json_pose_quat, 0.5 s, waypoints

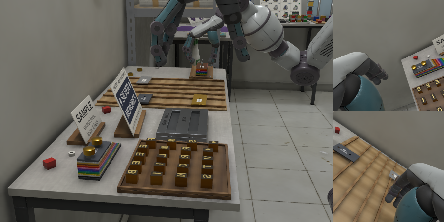R 625 -318 117, 1 0 -100, 100 2 1, 51, tips 21 22 153, 30 94 154, 5 94 154. L 580 469 292, 0 0 -100, -98 -20 0, 119, tips 22 14 152, 30 -130 154, 6 -130 154. Base. Camera 545 1114 415, 14 -93 -34, -99 -15 0
{"right": {"position": [0.625, -0.318, 0.117], "rotation": [0.004, 0.698, 0.716, 0.004], "gripper": 0.051, "thumb": [0.021, 0.022, 0.153], "index": [0.030, 0.094, 0.154], "middle": [0.005, 0.094, 0.154]}, "left": {"position": [0.580, 0.469, 0.292], "rotation": [0.002, 0.774, -0.633, -0.001], "gripper": 0.119, "thumb": [0.022, 0.014, 0.152], "index": [0.030, -0.130, 0.154], "middle": [0.006, -0.130, 0.154]}, "base": [0.000, 0.000, 0.000]}

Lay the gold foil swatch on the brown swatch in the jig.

{"right": {"position": [0.618, -0.156, 0.070], "rotation": [0.006, 0.706, 0.709, 0.012], "thumb": [0.021, 0.023, 0.153]}, "left": {"position": [0.580, 0.468, 0.291], "rotation": [0.002, 0.774, -0.633, 0.001]}}
